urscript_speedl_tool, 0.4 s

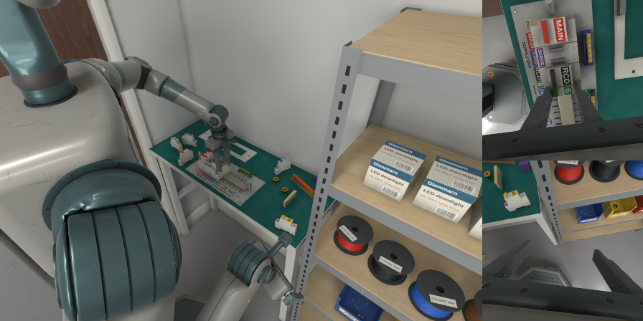R 82 750 367, 35 88 33, 51 12 -85, 128. L -118 817 909, 0 100 1, 66 0 75, 43. Base. Camera 883, -3 66 75, 100 5 0

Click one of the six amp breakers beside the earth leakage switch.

speedl(in_tool([0.000, 0.000, 0.000, 0.00, 0.00, 0.00]), a=5) # right
rq_move(0) # right
speedl(in_tool([0.000, -0.001, -0.005, 0.00, 0.00, 0.00]), a=5) # left
rq_move(139) # left
set_base([0.000, 0.000, 0.000])
